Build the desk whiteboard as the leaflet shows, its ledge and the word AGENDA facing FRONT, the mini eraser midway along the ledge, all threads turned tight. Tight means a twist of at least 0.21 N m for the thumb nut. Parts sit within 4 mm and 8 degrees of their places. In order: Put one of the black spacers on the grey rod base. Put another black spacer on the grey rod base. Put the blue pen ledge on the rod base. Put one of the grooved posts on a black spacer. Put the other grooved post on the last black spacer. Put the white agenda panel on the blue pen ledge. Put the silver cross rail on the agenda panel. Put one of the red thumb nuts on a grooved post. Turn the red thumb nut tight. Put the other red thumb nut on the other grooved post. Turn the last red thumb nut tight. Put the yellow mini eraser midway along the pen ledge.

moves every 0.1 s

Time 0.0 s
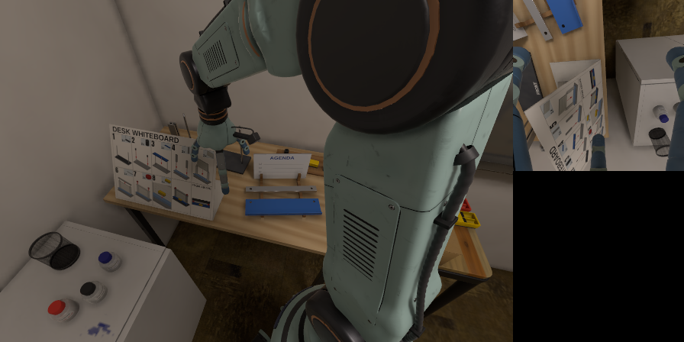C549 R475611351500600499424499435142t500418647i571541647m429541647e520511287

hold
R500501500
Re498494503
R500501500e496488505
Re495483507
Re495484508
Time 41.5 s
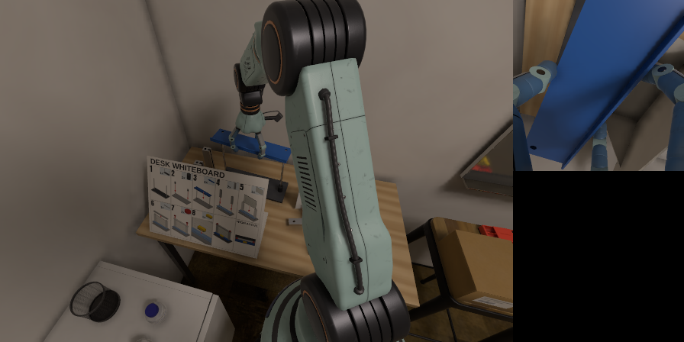C549 R493638396499600499462499407090t500445648i544528647m455528647e514529325

R499520501500492500500
R500510500
hold
hold
hold
R500500500
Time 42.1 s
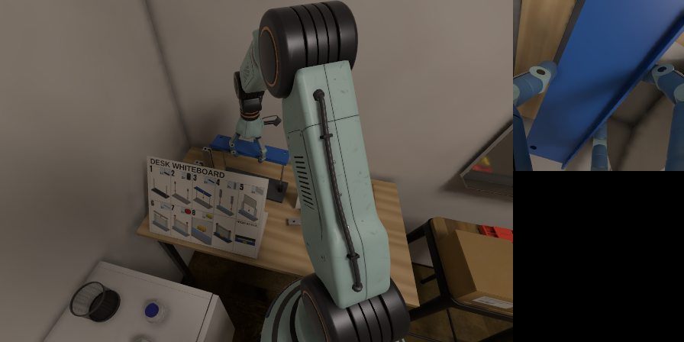C549 R493642396500600500466499406090t500445648i544528647m455528647e513531327

R500502500
R500504500
R500504500
R499504500
R499505500
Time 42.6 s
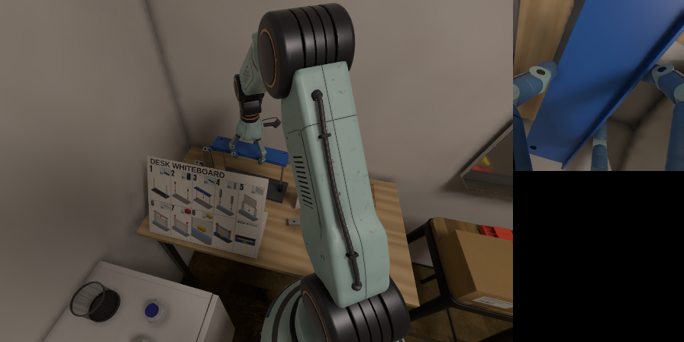C549 R492644396500600499466499406090t500445648i544528647m455528647e513532328

R500505500
R500504500
R500503500
hold
hold
hold
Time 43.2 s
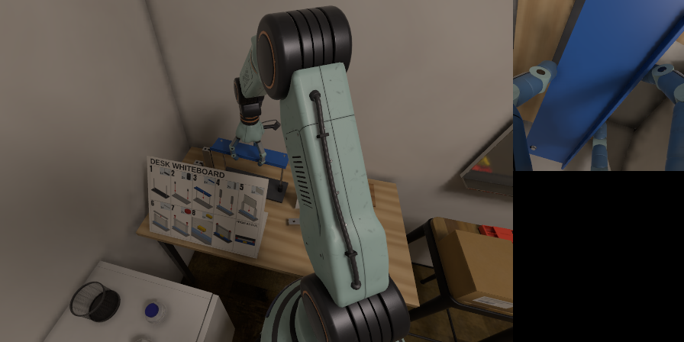C549 R492646396500600499466499406090t500445648i544528647m455528647e513532329

R500510500
R500521500
R500531500
R500535500
R500537499
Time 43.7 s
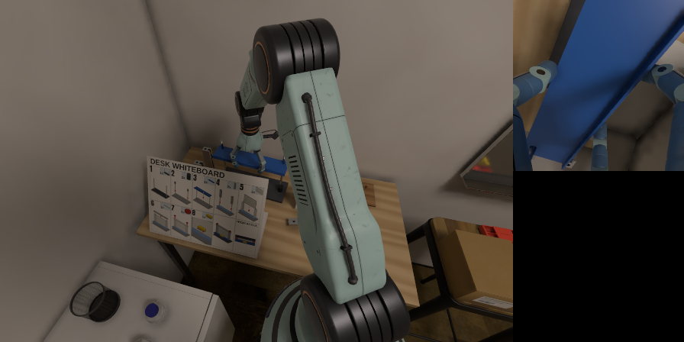C549 R493658396500600499466499406090t500445648i544528647m456528647e511538334

R500537500
R500538500
R500538500
R500536500
R500534500
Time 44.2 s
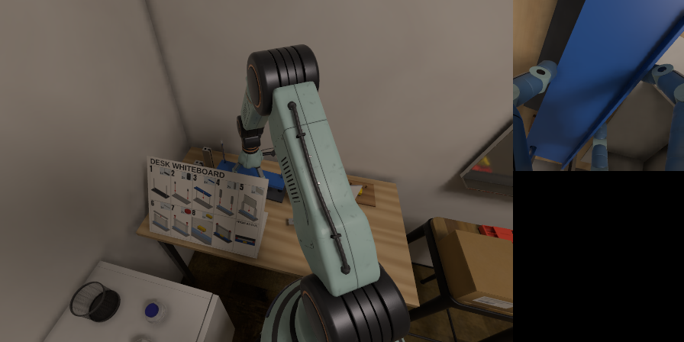C549 R493679396500600499466499406090t500445648i544528647m456528647e509549343

R500526500
R500518499
R500513499
R500510500
R500505501
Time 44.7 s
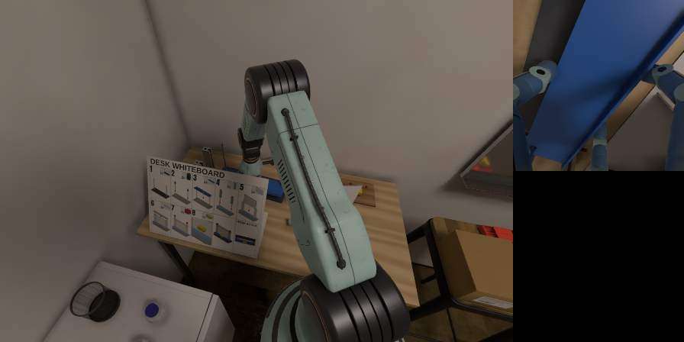C549 R493689396500600499466499406090t500445648i544528647m456528647e507556347

R500502500
hold
hold
Rt500505499i495493500m505493500
Rt500502500i498498500m502498500
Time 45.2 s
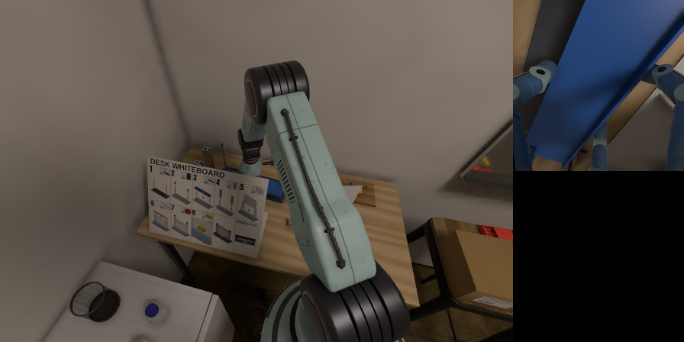C549 R493689396500600500466500406091t500444648i544528647m456528647e507557347

Rt500499500i501501500m499501500
R501498500t500498500i503502500m497502500
R501493500t500496500i505503500m495503500
R500487500t500488499i514506499m486506499
R500485500t500492499m486505499
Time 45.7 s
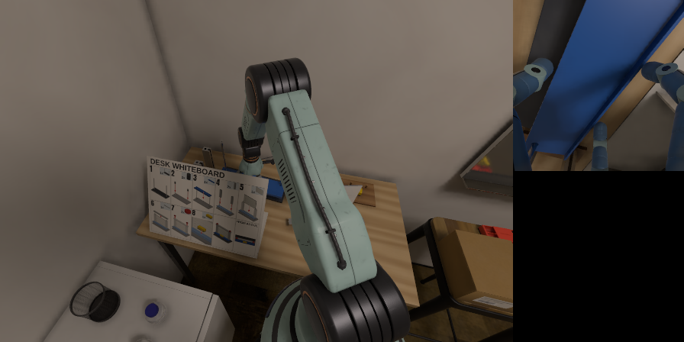C549 R493687396500600500466500406105t500438648i550531648m450532648e508555346

R500487500i508502499m492502499
R500493500
Rm501499500
hold
hold
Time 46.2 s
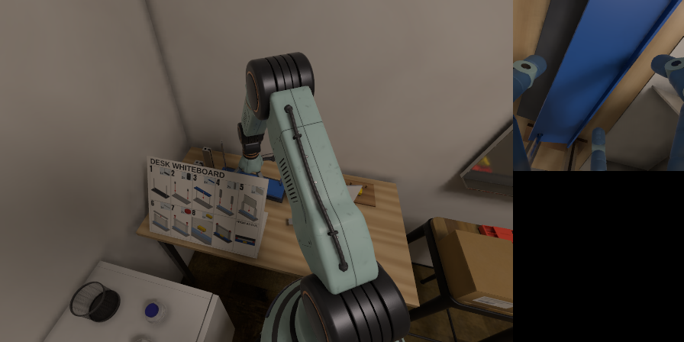C549 R493683396500600500466500406118t500433647i558533647m442534647e508552344

R498489500500503500500t500506500i495497500m505497500
R494478501500507500500t500512500i490494500m510494500
R483471501500516500500i490494500m510494500
R471468502500526500500t500507500i490494500m510494500
R461470504500535500500t500504500i490494500m510494500
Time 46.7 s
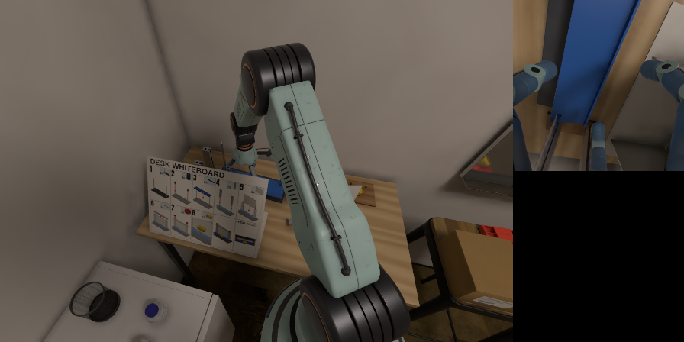C549 R485671397500600500445500417093t500445647i548527647m453527647e506546339

R457476504500539500500t500504500i490494500m510494500
R455481505500541500500t500506500i489494500m510494500
R455483506500542500500t500507500i489494500m511494500
R454485506500543501500t500511500i490495500m510495500
R452487506500542501500t500512500i495498500m505497500
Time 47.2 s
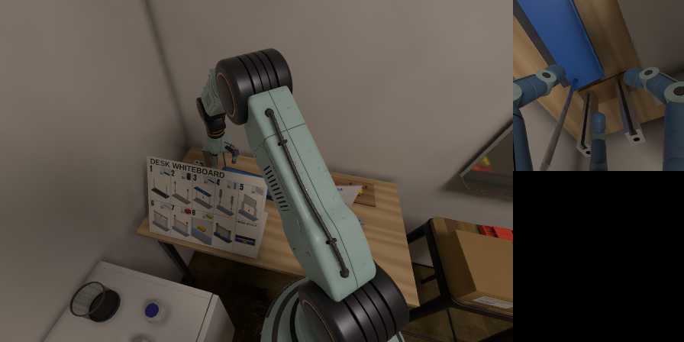C549 R462661400500600500402500478063t500455647i532518647m468518647e496549336

R454489506500536501500t500512500i497498500m503498500
R458491506500529501500t500502499i495497499m505497499
R467493505500520501500t500506498i488493496m512493496
R478495504500512500500t500503499i497498499m503498499
R489498502500506500500t500509499i494497498m506497498
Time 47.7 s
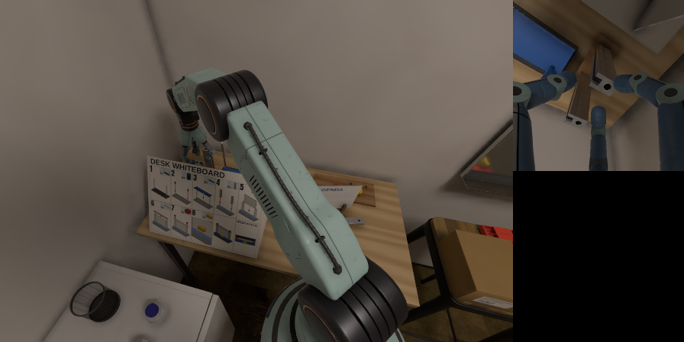C549 R443656402500600499403500523042t500466645i523513645m477513645e487558337

Rt500500501i506503502m494504502
Ri506503502
hold
R500501500i501501501m499500501
R500509500t500504499i494497498m506496498
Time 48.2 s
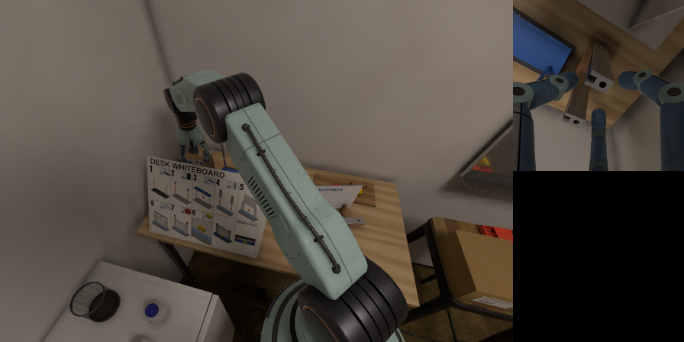C549 R441656402500600499404500527049t500467646i528516647m472516647e486558337

R499519500t500503500i498499500m502499500
R499527500t500506499i492496498m507496498
R500530500t500499501i501500501m499501501
R500526500t500499501i502501501m498501501
R500519500
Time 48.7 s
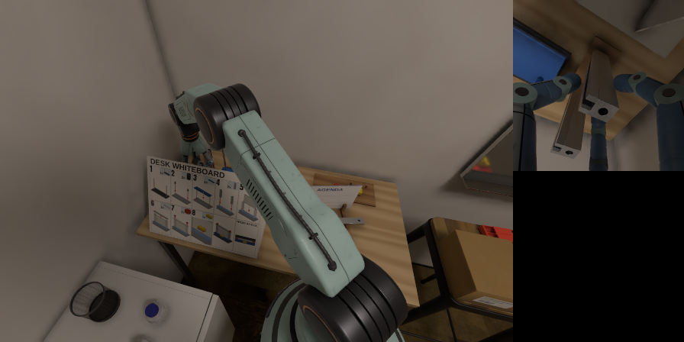C549 R441669402500600499404500527041t500470646i524514646m476514646e484565340

R500510500
hold
hold
hold
Rt500509500i491495500m509495500
hold
